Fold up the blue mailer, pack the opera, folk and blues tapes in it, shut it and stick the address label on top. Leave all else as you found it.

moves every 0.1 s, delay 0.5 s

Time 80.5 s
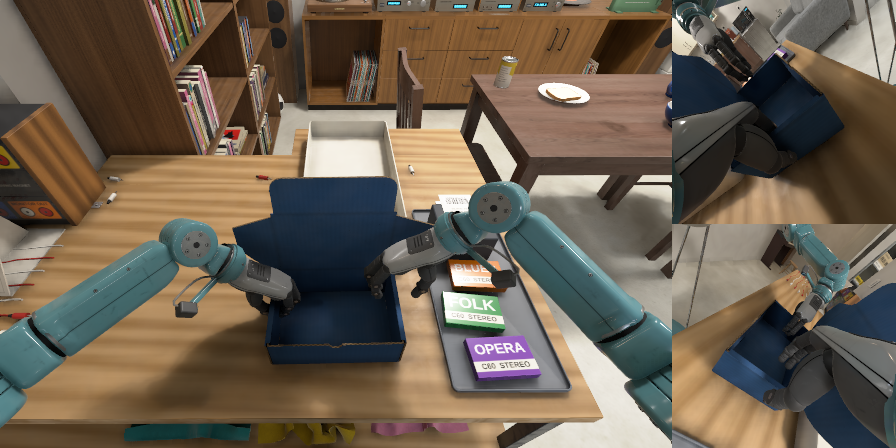C546 R527622328486599499402486511056t515512624i522583625m504582625e594595269 L472644328500600500400500492003t515462624i517444625m505443624e403593274 E500546

R513470511496517530500 Lt503472487i503519491
R509474525497513523500
R504480536497508515500
R501488527
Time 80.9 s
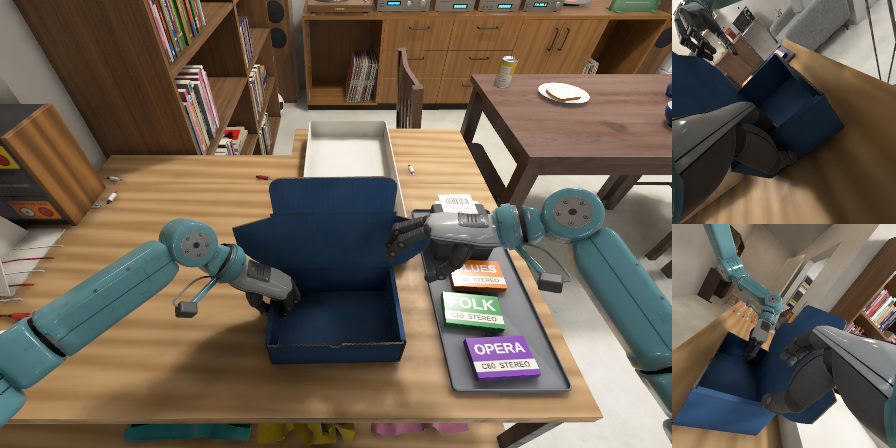C546 R532607331442581502425445535060t515509624i522584625m504584625e596601257 L472644328500600500400500492003t515462624i517444625m505443624e403593274 E500546

R500497510500501502500
R500501502
hold
hold
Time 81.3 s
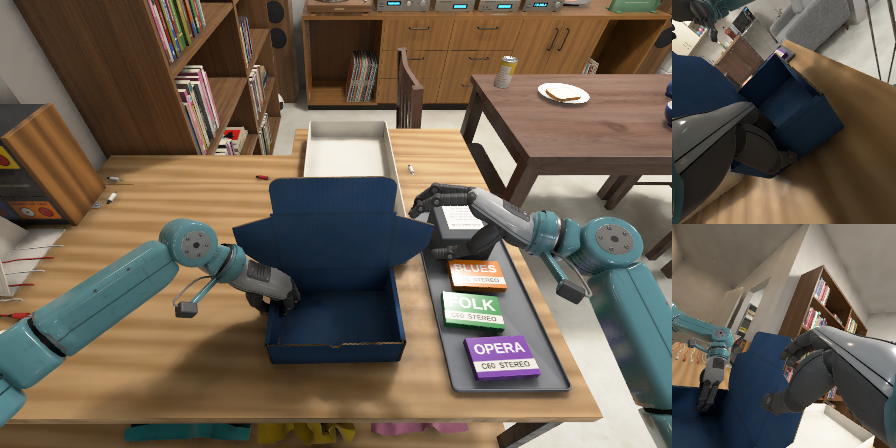C546 R535595336418556513457425550060t515509624i522584625m504584625e592606253 L472644328500600500400500492003t514462624i516444624m505443624e403593274 E500546

hold
hold
R499501501
Lt502472487i503520491m500512494
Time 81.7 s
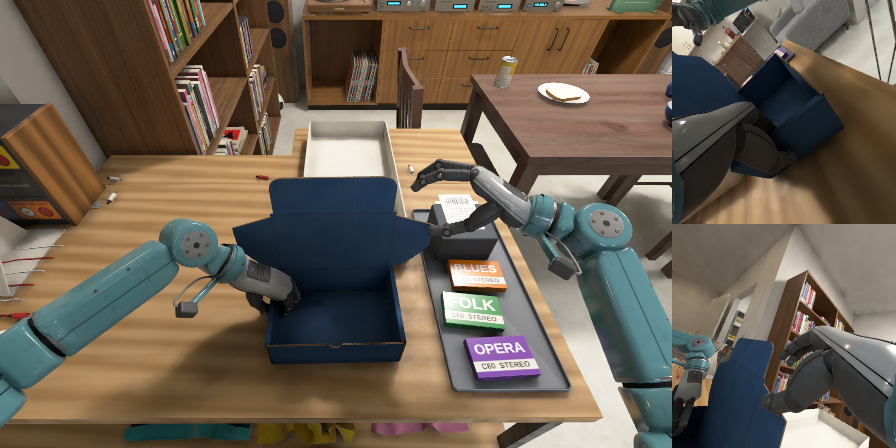C546 R536591343415551515463423552060t515509624i522584625m504584625e589605258 L472644328500600500400500492003t514462624i517444624m505443624e403593274 E500546

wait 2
R482501501502499500500 Li502519491
R465501501504499501500
R459501500507498501500
R463503500512496501500 Li503520491m501511495
R477504501521493502500
R492505502530489503500i499499500 Li502517492
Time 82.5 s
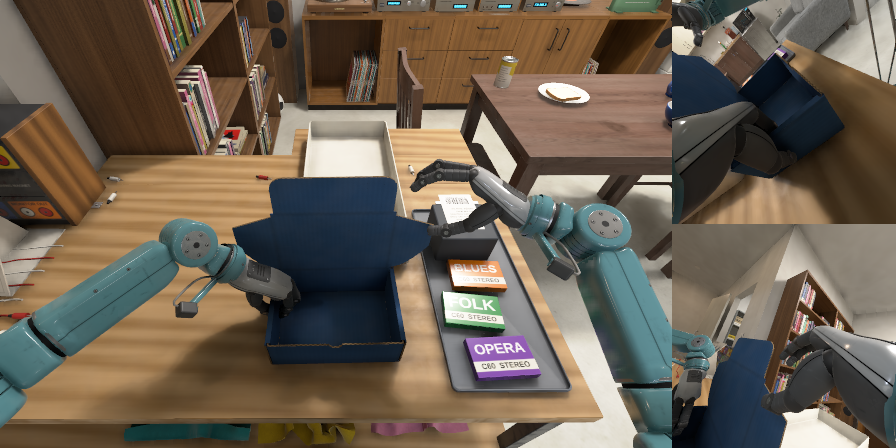C546 R535591343415551515463423552060t515509624i522584625m504584625e589605258 L472644328500600500400500492003t514462624i518444625m504443624e403593274 E500546

R499508503534487502500e490488525 Li499512495
R501511503533487501500e497482530 Li497509497
R501522504526489499500 Li496507498
R499532506517493498500t497499500 Lt500469486i497512495
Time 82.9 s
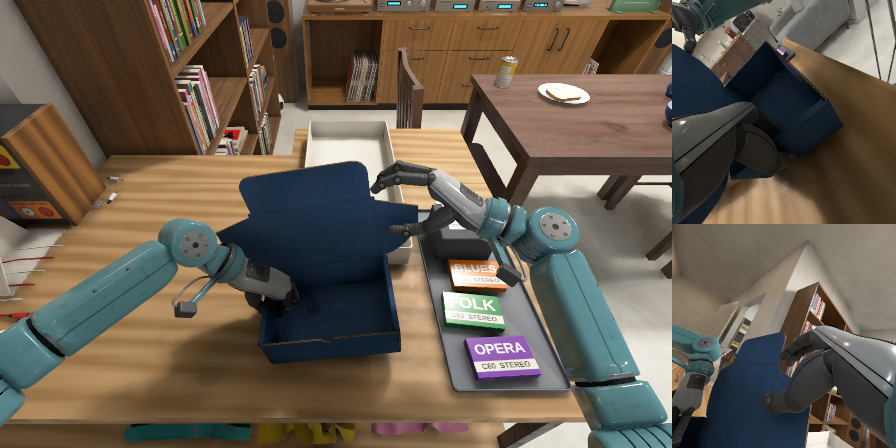C546 R518592343413545519462413532060t515509624i521585625m504584625e577608261 L471644328500600500400500492003t515464624i521446624m504445624e403593274 E500546

R498537504501499499500 Lt500470487i498515493
R498536502489505499500t495497500m502497500
R496526500490505499500t496498500i500499500 Lt500472487i499517492
R495516500495502497500t499499500i499492500m503495500
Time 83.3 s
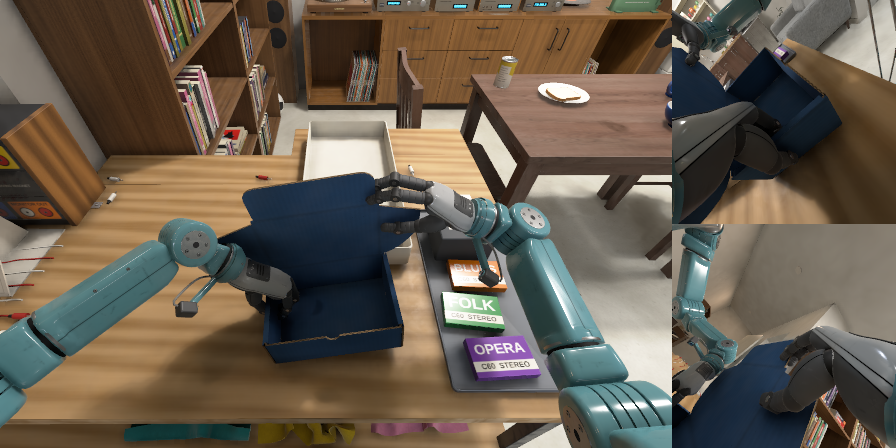C546 R518597344408534521463409483059t518511624i521584625m503586625e573602272 L471644329500600500400500492003t516463624i522444625m504445624e403593274 E500546

R493511500t501500500i499489501m503494501
Ri499487501m504493501
Ri498485501m504492500 L499501501500500500500
Ri498484501m504492500
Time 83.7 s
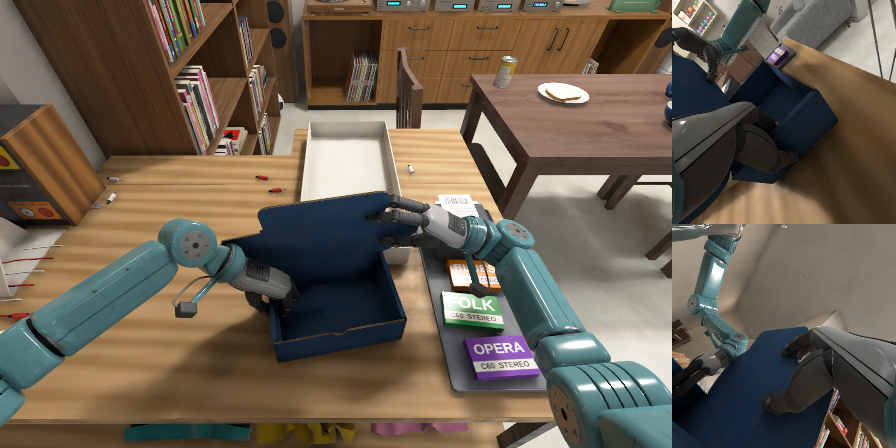C546 R519607345408532522465407489066t514509624i522592625m502588625e571602273 L471644329499600501400499491003t516462624i521444625m504444624e403593274 E500546

Ri497482500m504492500
Ri497481500
Ri497480500m504493500
Ri497479499 L500501501500500500500
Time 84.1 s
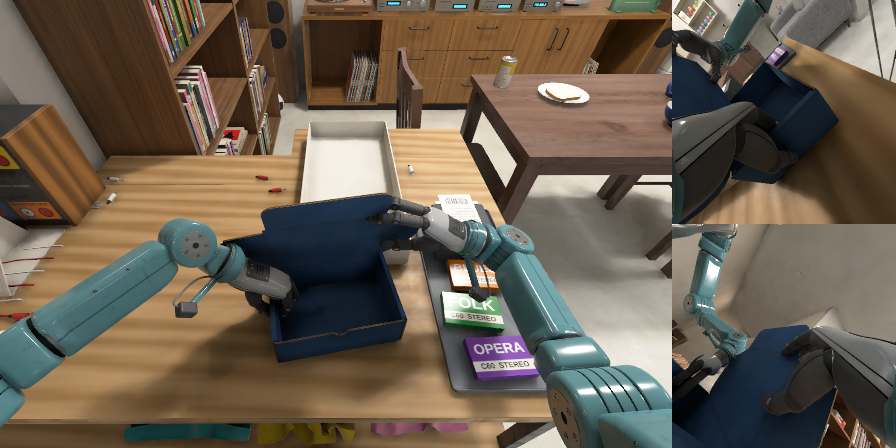C546 R519608345408532521465407490066t515509624i523592625m502587626e571602273 L471644329499600501400499491003t516462624i522444625m504445624e403593274 E500546

Ri497478499
Ri496477498 L500501501
Ri496476498
Ri496475498 L500501501500500500500
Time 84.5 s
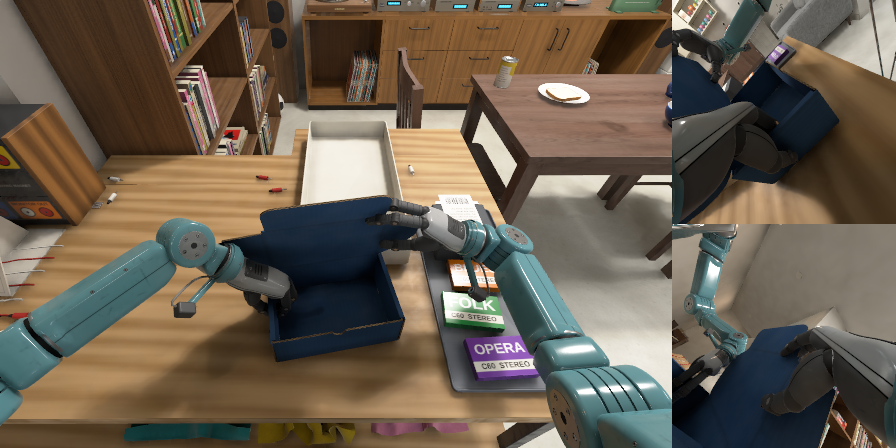C546 R519607345408532521465407489064t515509624i523591625m504584625e571602273 L470644329499600501400499491003t516462624i522444625m504444624e402593274 E500546

Ri496474497
Ri496473497m503496499
Ri496472497m503497500
R496511501i496472497 Lt499475489i498514494m500508496
R506496500504500495500i496471496 Lt499489497i499506498m500504499
R519479497509497495500i496470496m504499500 Lt500501500i501500500m500499500
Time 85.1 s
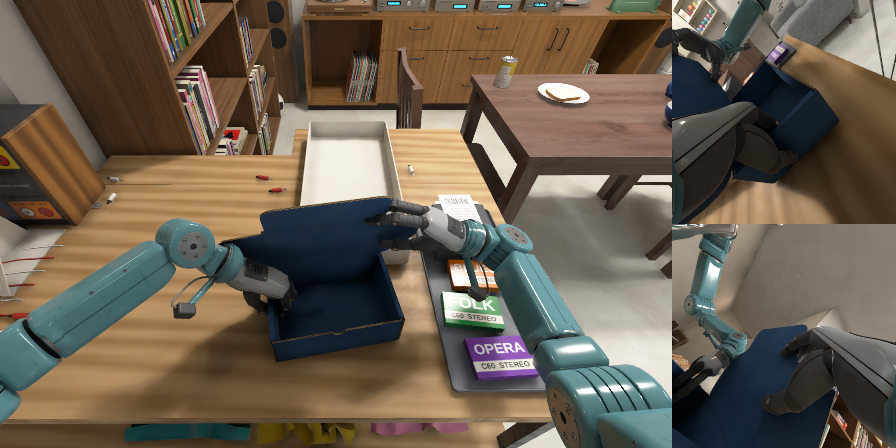C546 R519607345408532520465407489062t515509624i523590625m504583625e571602273 L470644329499600502401499490003t516462624i522444625m504444624e402593274 E500546

R538472497505499495500i496473495 Li501499500
R553476494497504495500i498491498m502503500 Lt500502500i500499500m500500499
R551493482494505485500t498501500i500508502m502503500 L500501498498501500500t500502500i500498500m500499500
R541509470495504472500i502520504m497503500e551499464 L502501497497502499500t500505500i500496500m500496500
R533518463497503465500i503521503e553493460 L502501497t500512500i500490500m500489500
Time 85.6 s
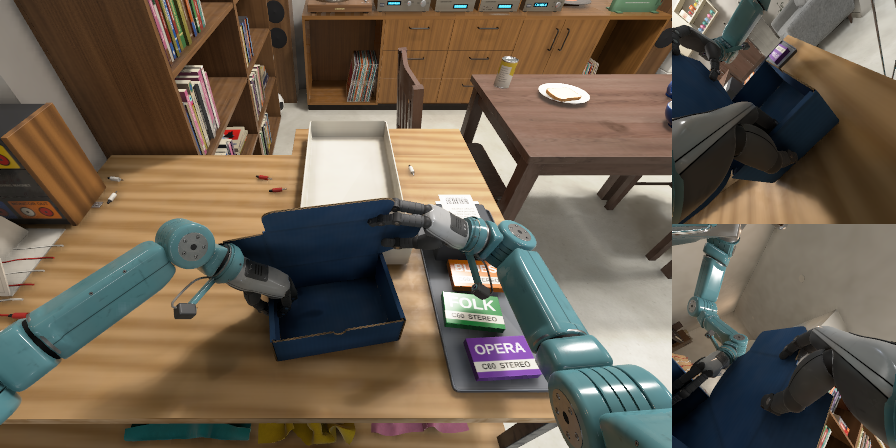C546 R522603343408534519463409483051t517509624i520569624m505579625e574601273 L471644329499600502400500490005t515462624i522442626m504442625e403592273 E500546

R529522460499502463500i502515501 L502499498t500516500i499486500m500485500
R526523460499502463500 L501487499t500518500i499482500m500482500
R525524461499502463500 L500472501t500516500i499483500m500483500
R526527462499501464500 L499463501m500489500
